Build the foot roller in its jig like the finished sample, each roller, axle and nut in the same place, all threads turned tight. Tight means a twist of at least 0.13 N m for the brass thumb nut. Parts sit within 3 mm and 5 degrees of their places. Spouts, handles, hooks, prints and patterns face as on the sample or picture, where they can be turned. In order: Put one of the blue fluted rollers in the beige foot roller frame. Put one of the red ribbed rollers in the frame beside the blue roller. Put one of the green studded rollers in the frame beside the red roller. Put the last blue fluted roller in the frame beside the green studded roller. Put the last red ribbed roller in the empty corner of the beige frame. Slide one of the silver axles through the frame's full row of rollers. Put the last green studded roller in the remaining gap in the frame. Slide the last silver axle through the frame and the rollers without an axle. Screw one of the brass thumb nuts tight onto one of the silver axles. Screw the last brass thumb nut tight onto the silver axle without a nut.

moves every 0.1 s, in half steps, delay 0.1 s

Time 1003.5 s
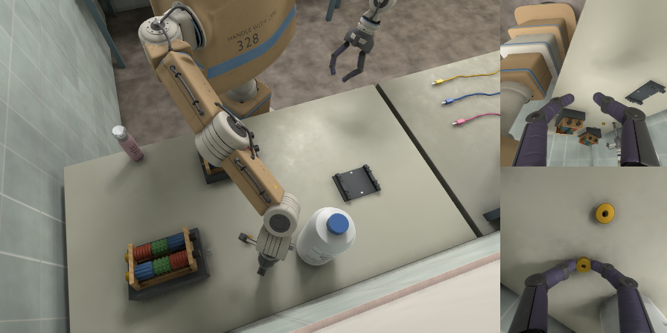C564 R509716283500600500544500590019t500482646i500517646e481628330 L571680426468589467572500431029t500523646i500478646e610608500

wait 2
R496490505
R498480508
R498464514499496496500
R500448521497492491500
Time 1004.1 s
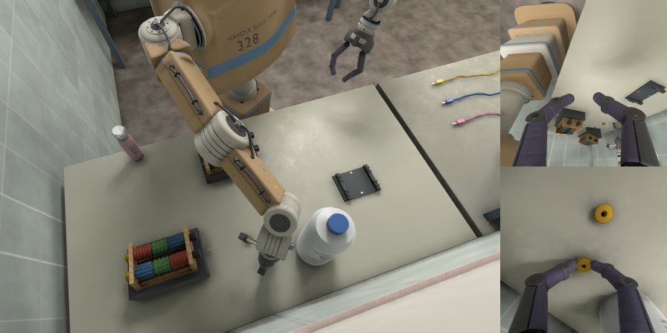C564 R509714283500600500544500590019t500482646i500517646e480626330 L571680426468589467572500431029t500523646i500478646e610608500

R502432532497486482500
R507422544497480476500
R514424557498478474500
R519426565496478472500
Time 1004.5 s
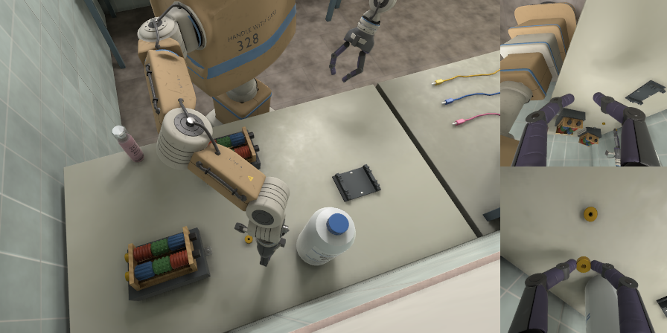C564 R511701289512599498535498594019t500482646i500517646e460613322 L571680426468589467572500431029t500523646i500478646e610608500

R521436572496476472500e422476496
R523444579496474472500
R526454584499476470500
R529464589499476470500
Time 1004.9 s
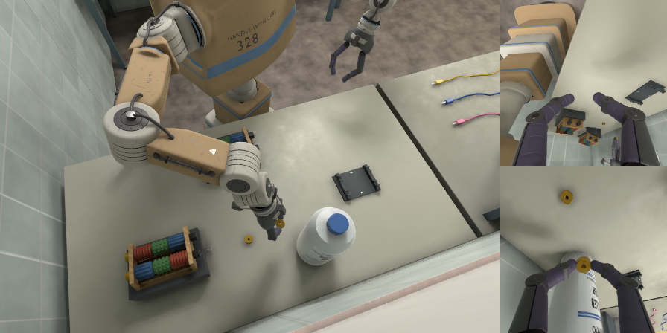C564 R516687303534594497517497598019t500482646i500517646e441608320 L571680426468589467572500431029t500523646i500478646e610608500

R530474591499476470500
R530482591496476472500
R526490584498478474500
R521494572498480479500
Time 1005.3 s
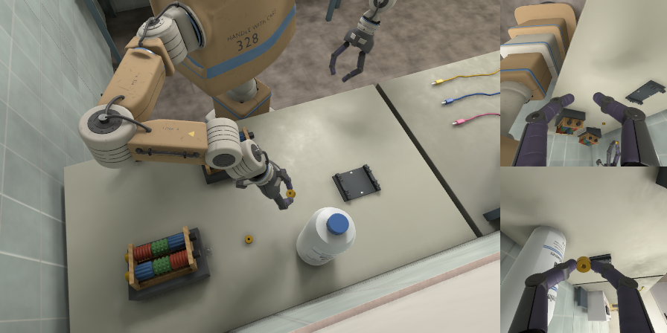C564 R523680322554584502499498600019t500482646i500517646e432610321 L571680426468589467572500431029t500523646i500478646e610608500

R515496553498486485500
R511496533501492490500
R505498518502496494500
hold
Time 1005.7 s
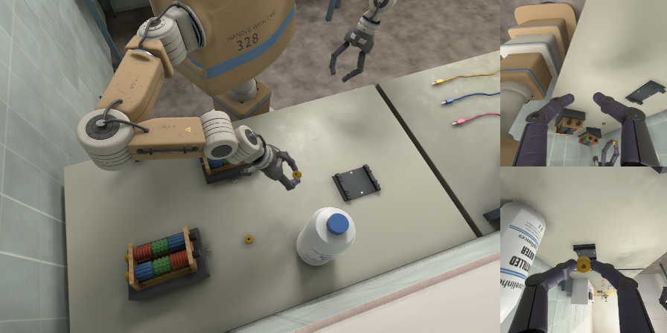C564 R527679334563577507489500599018t500482646i500517646e430614321 L571680426468589467572500431029t500523646i500478646e610608500

hold
hold
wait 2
R500500500
hold
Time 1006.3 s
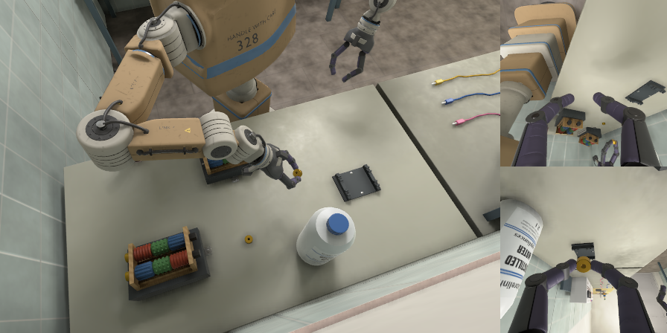C564 R527679334564577508488500599018t500482646i500517646e429614321 L571680426469589467572500431029t500523646i500478646e610608500

hold
R499496502
hold
B500499499
B498495490
B494487473
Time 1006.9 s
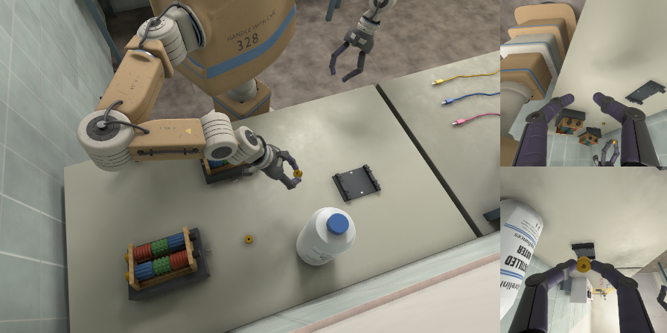C564 R527680334564577508488500599018t500482646i500517646e429614321 L571680426468589467572500431029t500523646i500478646e610608500

B490478456
B488473446
B487472443
R499498502 B488475448
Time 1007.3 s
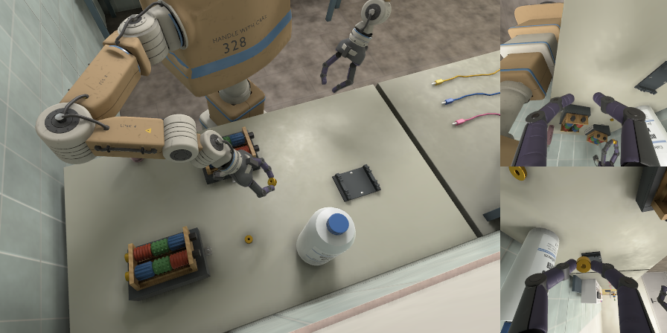C564 R500680325564577499502500600018t500482646i500517646e397614327 L556680410464589472562500421029t500523646i500478646e605608475

B491480459
B495489478
hold
hold
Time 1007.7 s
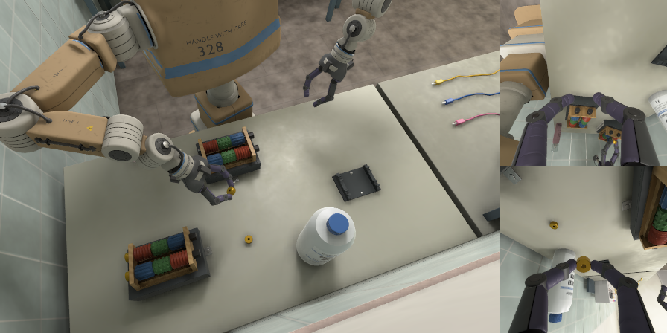C564 R481680321564576492512500599018t500482646i500517646e383614332 L545680400462589476554500416029t500523646i500478646e601608463

hold
hold
hold
hold
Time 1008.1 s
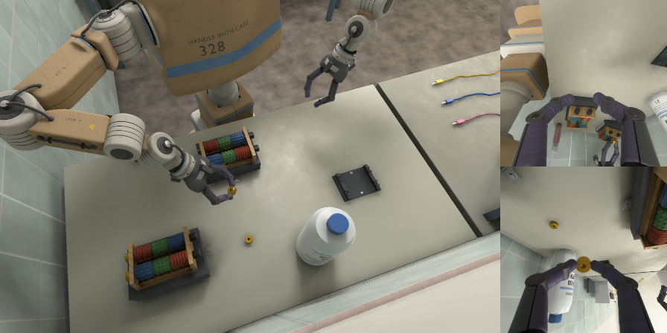C564 R482680322564577492512500599018t500482646i500517646e383614332 L546680401461589476554500416029t500523646i500478646e601608463

hold
L499498502t500501500i500499500
R496492505506502500500 L496498499505496504500
R491488508513504498500 L491498495511492506500
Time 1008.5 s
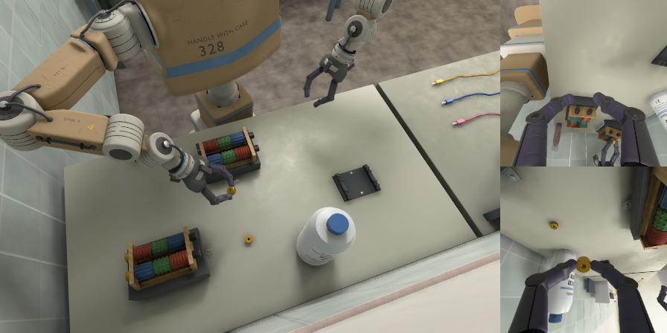C564 R481680322564577492512500599018t500482646i500517646e383614332 L546680401462589476554500416029t500523646i500478646e601608463

R486482510522508496500 L487498489518488510500
R483476515532512498500 L480498483526482517500
R476474522541514496500 L475498480533478521500
R471476526548516494500 L474500477536474524500
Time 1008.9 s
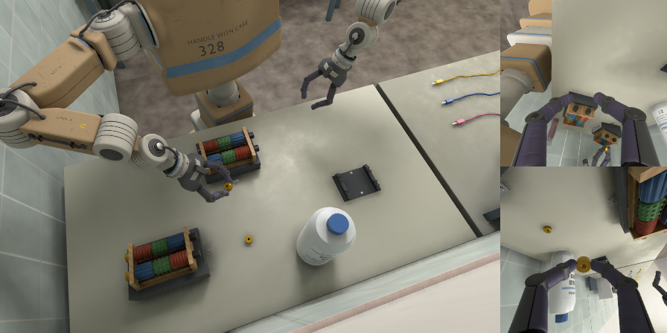C564 R478676325565576504519479596018t500482646i500517646e378614334 L542680397454588486562520424031t500524646i500477647e599609453

R468482530550518495500 L474500477536474524500
R467488532548518494500 L474502477536474524500
R464496535550518495500 L472504476540472525500
R464502535550516495500 L474504477539474523500
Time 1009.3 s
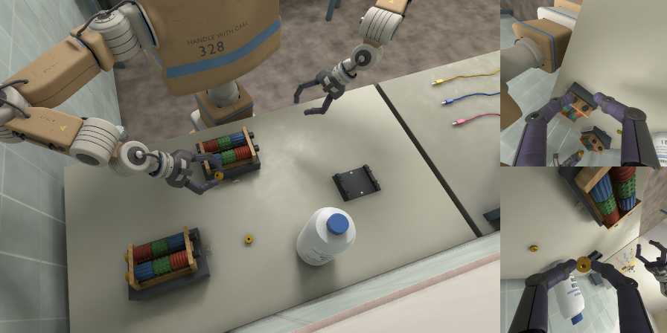C564 R472673330569570519529449581018t500482646i500517646e372616338 L537680393442581499568548445031t500524646i500477647e596612445

R464508533548516494500 L476506478537474522500
R464514533548516494500 L473508479538472525500
R466520533550516495500 L473508479538472525500
R469524532550518495500 L475510480538472525500
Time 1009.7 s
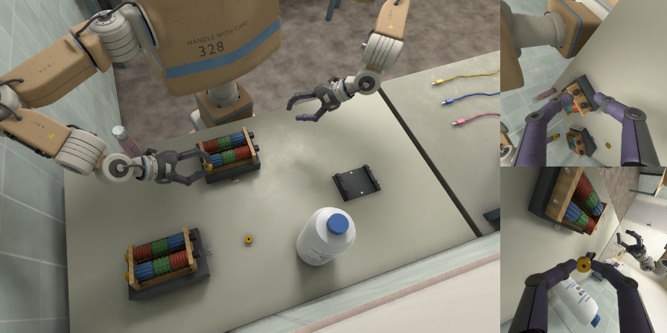C564 R463675338576555535536420548018t500482646i500517646e362621346 L530682387425566509564575482031t500524646i500477647e590621434

R471528531550518495500 L475512480538472525500
R472532529550518493500 L474514481538472525500
R475536526550518493500 L476516482538472525500
R478540522548518494500 L478516483538474525500
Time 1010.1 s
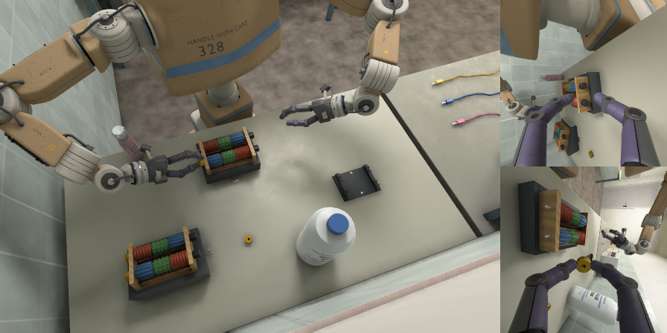C564 R458681344582538542536408513018t500482646i500517646e359623349 L524684382414550509551585514031t500524646i500477647e587629431

R481544521548518494500 L476518482538472525500
R484544518548518494500 L476520484538472525500
R486546517550518495500 L477522486538472525500
R489546515548516494500 L477522486538472525500
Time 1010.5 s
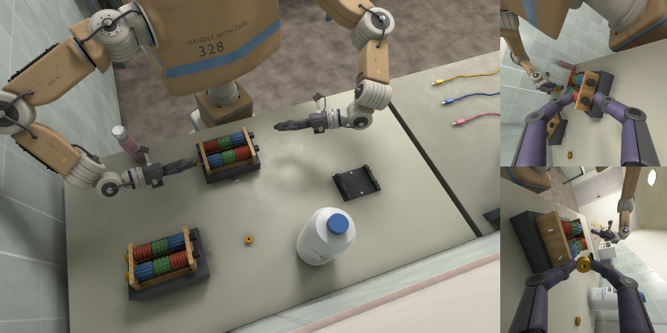C564 R453690347589519541532409474018t500482646i500517646e361629348 L519688377405531503528583548031t500524646i500477647e582640429

R491540514542516494500 L479524487538472525500
R494532511535514496500 L480526490538472525500
R495522509527510496500 L482528490540472525500
R498512506516508497500 L484526491536474524500
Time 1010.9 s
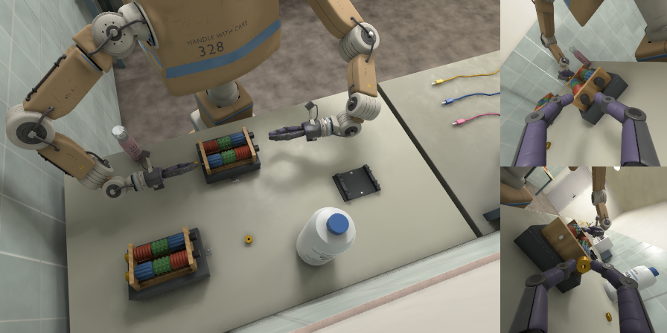C564 R451700350594504535524422442018t500482646i500517646e365642348 L514694373402513489500567574031t500524646i500477647e577654432

R501506504509504499500 L483524493533476521500
L487522494528480517500
L492516498521484513500
L496508499512490508500
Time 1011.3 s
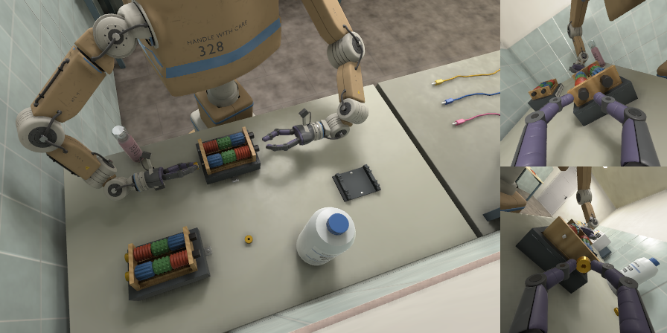C564 R451702350595500532522427435018t500482646i500517646e366646349 L511699370404502473477544587031t500524646i500477647e572665437

L497500501505494504500
L497498501
hold
hold
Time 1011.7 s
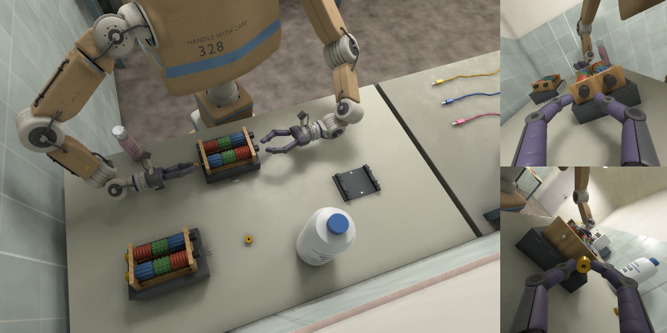C564 R451702350595500532521427435018t500482646i500517646e366646349 L510701370405500468471537588031t500524646i500477647e571668440

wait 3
L498496506
hold
L501496504
hold
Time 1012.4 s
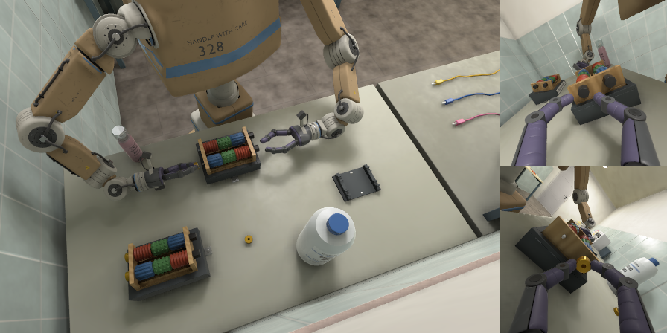C564 R451702350595500532521427435018t500482646i500517646e366646349 L510701370405500468471538588031t500524646i500477647e571668440

hold
L494498500
L486498498
L480498496
L477496495
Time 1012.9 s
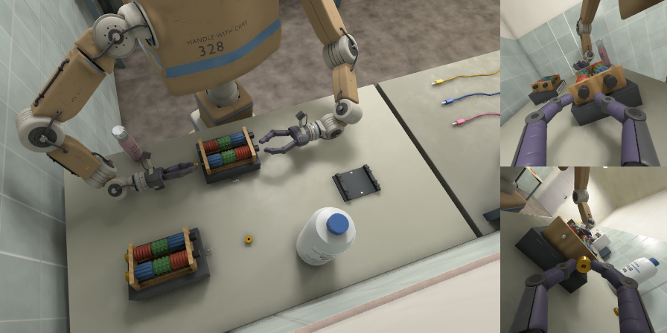C564 R451702350595500532521427435018t500482646i500517646e366646349 L508701369405500468471538588031t500524646i500477647e569669439

L475496494
L478498495500502500500
L486498498
L491498501
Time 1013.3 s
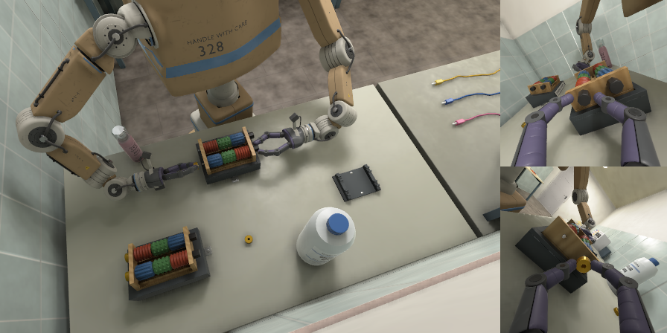C564 R451702350595500532521427435018t500482646i500517646e366646349 L503701367405500469472538588031t500524646i500477647e567669437

hold
hold
hold
Lt500495500i500505500
hold
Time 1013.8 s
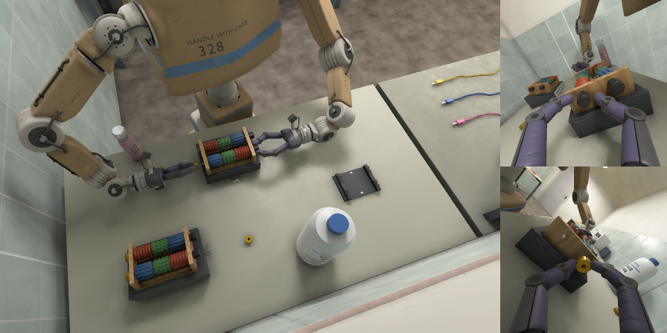C564 R451702350595500532521427435018t500482646i500517646e366646349 L502701367405500469472538588031t500524646i500477647e567670437

Lt500495500
Lt500495500i500505500
Lt500495500i500505500
Lt500499500i500502500
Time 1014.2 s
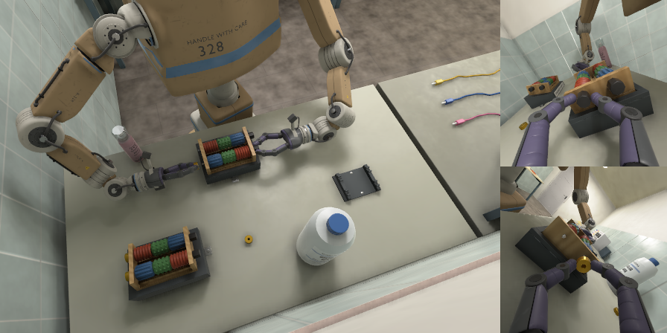C564 R451702350595500532521427435018t500482646i500517646e366646349 L502701367405500469472538588021t500519646i500481647e567670437

Lt500494498i500508497
Rt500514495i500483494 L499496502t500489495i500517493
Lt500484493i500523490
hold
Lt500484493
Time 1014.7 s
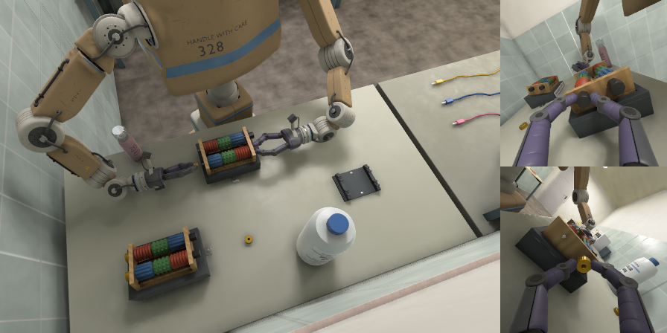C564 R451702350595500532521427435018t500483646i500518646e366646349 L502701367405500469472538588017t500517646i500483646e566670437

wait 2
R501496504
R503496505
R506496506e506498494
R508494507e506498494
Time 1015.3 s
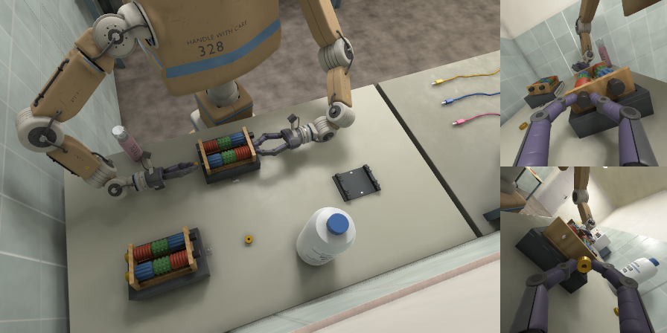C564 R451702350595500532521427435018t500483646i500518647e366646349 L502701367405500469472538588016t500517646i500484646e566670437

R509494505500502500500e503498497
R509496505
R508498507
R508498507
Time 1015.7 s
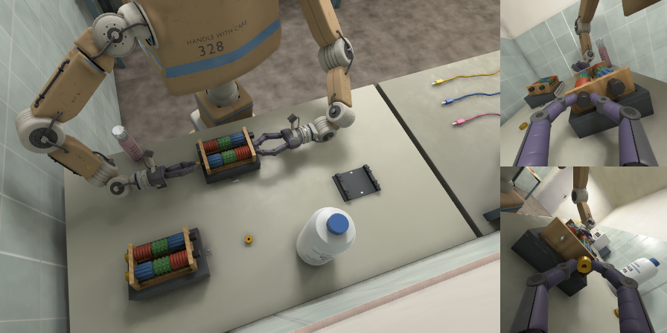C564 R453701351595500531521427435018t500483646i500518647e367646348 L502701367405500469472538588016t500517646i500484646e566670437

R509496505t500512495i500481493
R507496504
R507498504
R505496504
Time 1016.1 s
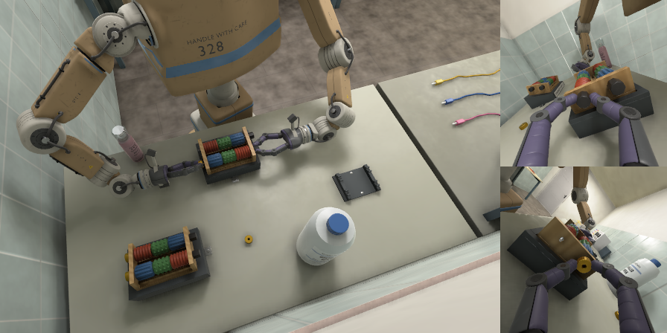C564 R454701352595500531521427435018t500483646i500518647e368646348 L502701367405500469472538588016t500517646i500484646e566670437

R503496503
hold
hold
R503496503542500513500 L499498502477500493500
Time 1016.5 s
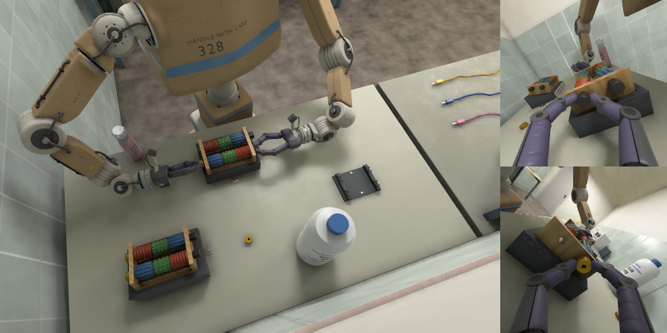C564 R455701352595500531521427435018t500483646i500518646e368646348 L502701367405500469472538588016t500517646i500484646e567670437

R503496503585500529500 L499498502454500486500
R501496503602500534500 L499496502445500483500
R501496503603500533500 L499496502449498484500
R504496501605500533500 L499496502466498489500
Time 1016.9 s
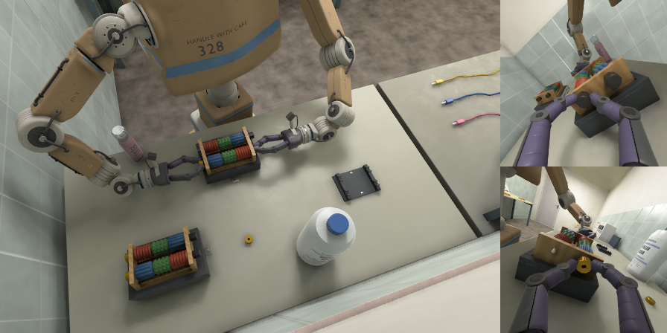C564 R455701352595501531530471409018t500483646i500518647e366646349 L502701367405500469476561575016t500517646i500484646e568669438

R504496501597500531500e500502500
R501496503576500524500
R501498503553500517500
R503498503540500513500
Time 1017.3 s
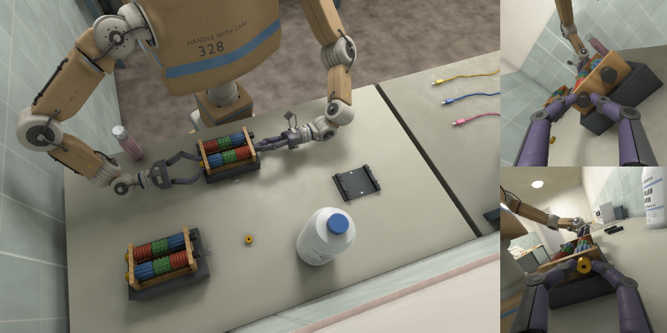C564 R455701351595500531528544415018t500483646i500518647e366646350 L502701367405500469479573565016t500517646i500484646e569670439

R503498503538500512500t500510496i500484494
R501496503536500511500i500486495
R497496501524500510500t500511496i500484494
R494496500t500512495i500481493
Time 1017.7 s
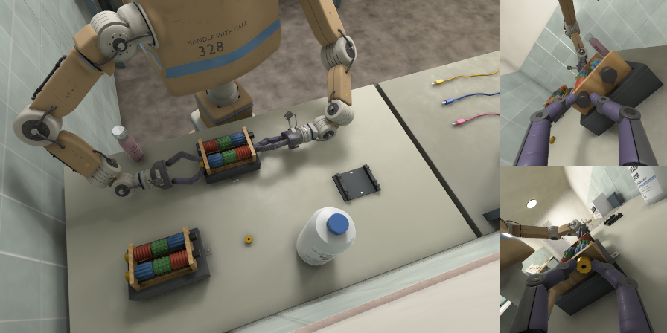C564 R455701351595500531522571434019t500482646i500518647e361650357 L502701367405500469479573565016t500516646i500484646e569670439

R494496500502500501500t500510496i500485494
Rt500507497i500489496
Rt500508497i500487495
Rt500509496i500485494
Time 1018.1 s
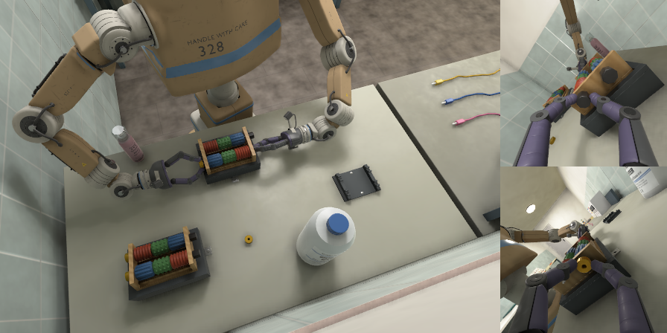C564 R455701351595500531521573435019t500482646i500518647e361650358 L502701367405500469479573565016t500517646i500484646e569670439

Rt500511496i500483494
Rt500512495i500481492
Ri500483493 Lt500486495i500520492
R499498502t500505498i500492497 Lt500494498i500509497
R501498504t500499500i500501500 Lt500501500i500499500
R501498504469500490500t500497500i500503500 L501498503528500511500t500502500i500497500
R501498504426500476500t500495500i500504500 L501498503572500525500t500504500i500495500
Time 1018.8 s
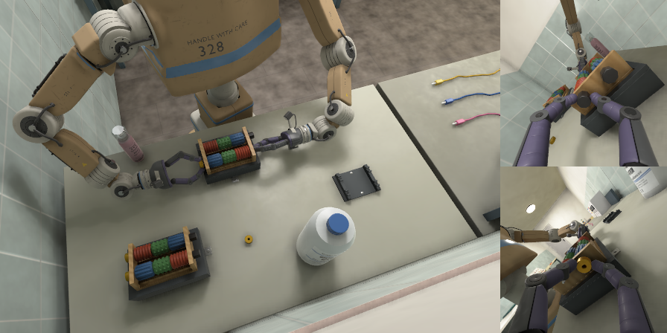C564 R455701351595500531522571433021t500481646i500519647e361650358 L502701367405500469478571567019t500518646i500483647e569670439

R501498503403500469500t500494500i500505500 L499496502597502531500t500505500i500495500
R501496503397500467500t500496500 L499496504603502533500
R501496503397500467500 L499498504603500533500
R501498503395500467500t500502501i500497500 L501498504602500534500t500497500i500502500e487496488
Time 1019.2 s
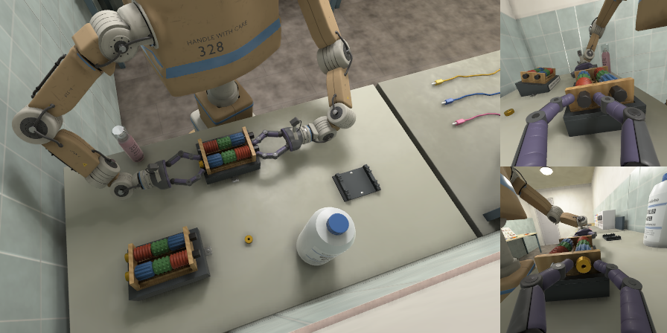C564 R455701351595500531531503405032t500476646i500524647e361649357 L502701367405500469469503595029t500524646i500478647e565670436

R499498504397498467500t500504501i500494500 L501496504600500534500t500494500i500505500e495494490
R499498504399498468500t500504500 L499496504599502531500e499496496
R501496503428500477500t500506500i500494500 L499496504572500523500t500494500i500505500
R501496503t500506500i500494500 Lt500494500i500501500
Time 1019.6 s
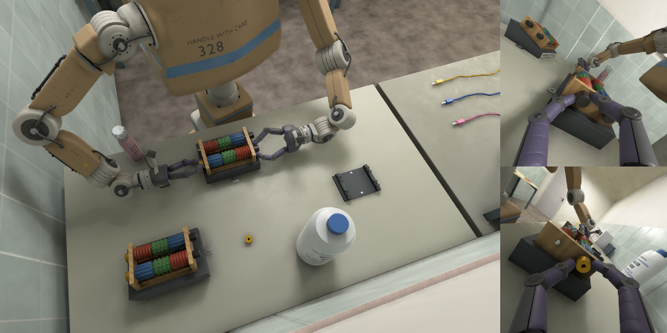C564 R455701351595500531522429433023t500480646i500519647e362648355 L502701367405500469478429567021t500518646i500481647e564671435

R499496502525500508500t500501500i500494500 L501496504473500492500t500499499i500502499
R501498503571500522500t500504498i500493497 L501498504428500477500t500494497i500511496
R501498503595500530500t500510495i500485493 L501498503405500470500t500489495i500520492
R501498504602500534500t500517493i500478489 L501498503397500467500t500484493i500524490
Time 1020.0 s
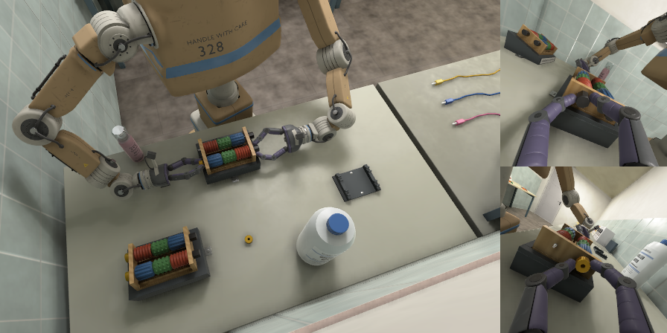C564 R455701351595500531529466411020t500481646i500517647e362649356 L502701367405500469471466589018t500517646i500482646e566670437

R499498502604500535500i500478490 L501496504395500467500i500522490
R499496502603500533500i500478490 L501496504397498467500
R499496504601502532500 L501496503399498468500
R499496504599500531500t500514495i500480492 L501496503401500469500t500486495i500520492
